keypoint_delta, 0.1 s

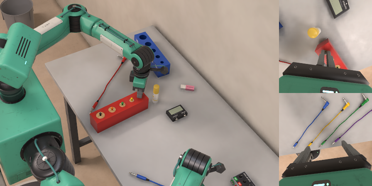R 197 1240 672, 0 100 0, 50 0 -87, 110. L 49 1324 1202, -1 100 0, -18 -1 -98, 9. Base. Camera 2205, 3 74 67, 100 -4 0

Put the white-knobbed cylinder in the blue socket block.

R500500500500500500500500500 L500488501503500508500500491
